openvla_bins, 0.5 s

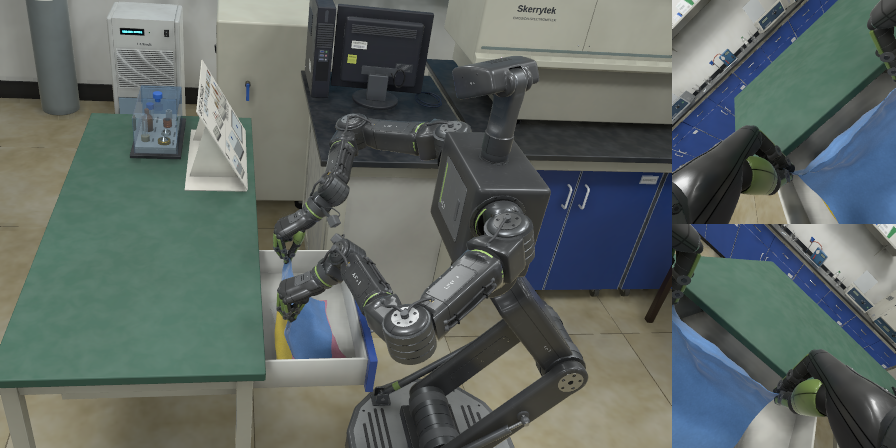R -127 88 1814, -12 83 54, -97 3 -25, 0, tips 14 44 125, 21 51 126, 7 48 126, -10 43 56, -22 42 51. L -104 213 1631, -13 82 55, 99 11 8, 0, tips 13 -43 124, 21 -50 126, 5 -47 125, -10 -43 56, -22 -42 51. Base. Camera 1918, 9 -83 -55

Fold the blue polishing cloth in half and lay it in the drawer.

126 145 139 127 127 128 1 128 128 128 128 128 128 128 128 128 128 128 128 128 128 128 126 145 139 128 128 128 0 128 128 128 128 128 128 128 128 128 128 128 128 128 128 128 128 128 128
